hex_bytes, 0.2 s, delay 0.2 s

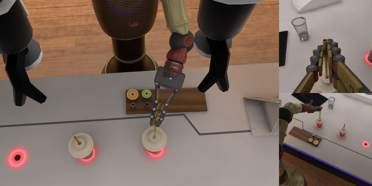R 43 829 328, -30 52 -80, -93 0 36, 6. Camera 2049, -1 89 46, 100 2 0

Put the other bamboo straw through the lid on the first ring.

6E98028AD800800800FF4
